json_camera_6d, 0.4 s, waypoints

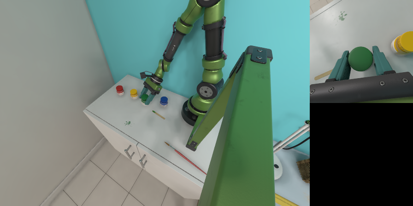R -60 -20 647, -50 78 37, -59 -62 51, 48. Camera 542, 0 -64 -77
{"arm": {"position": [-0.060, -0.020, 0.647], "rotation": [-0.634, -0.033, -0.773, -0.592, -0.622, 0.513], "gripper": 0.048}}

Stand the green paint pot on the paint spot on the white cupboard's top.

{"arm": {"position": [-0.060, -0.028, 0.635], "rotation": [-0.635, -0.032, -0.772, -0.591, -0.623, 0.512], "gripper": 0.039}}
